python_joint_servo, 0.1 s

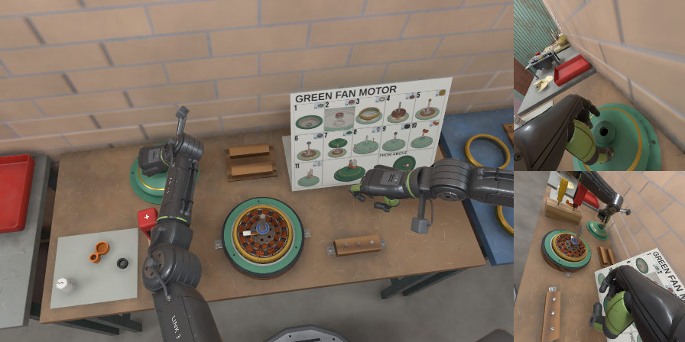R joints 113 51 -124 116 90 -34 9, 446 -133 965, -1 -1 -100, 58 81 -1, 10, tips 17 29 106, 18 65 108, 6 43 74, -10 40 66, -21 39 60. L joints 64 20 -54 36 13 -76 105, 690 381 851, 26 1 -96, -13 -99 -4, 42, tips 15 -8 124, 15 -86 126, 6 -44 74, -10 -40 66, -21 -40 59. Torso joints 431. Base. Camera 139 171 1799, 45 -6 -89, -13 -99 0
right.servo_j([1.969, 0.887, -2.162, 2.028, 1.579, -0.586, 0.161])
right.gripper.move(0.010)
right.move_thumb(0.017, 0.029, 0.106)
right.move_index(0.018, 0.065, 0.108)
right.move_middle(0.006, 0.043, 0.074)
right.move_ring(-0.010, 0.040, 0.066)
right.move_little(-0.021, 0.039, 0.060)
left.servo_j([1.123, 0.351, -0.940, 0.636, 0.233, -1.326, 1.824])
left.gripper.move(0.042)
left.move_thumb(0.015, -0.008, 0.124)
left.move_index(0.015, -0.086, 0.126)
left.move_middle(0.006, -0.044, 0.074)
left.move_ring(-0.010, -0.040, 0.066)
left.move_little(-0.021, -0.040, 0.059)
torso.move(0.431)
base.move(0.000, 0.000, 0.000)

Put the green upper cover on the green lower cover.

right.move_little(-0.021, 0.039, 0.059)
left.servo_j([1.116, 0.338, -0.940, 0.607, 0.226, -1.300, 1.831])
left.move_middle(0.006, -0.043, 0.074)
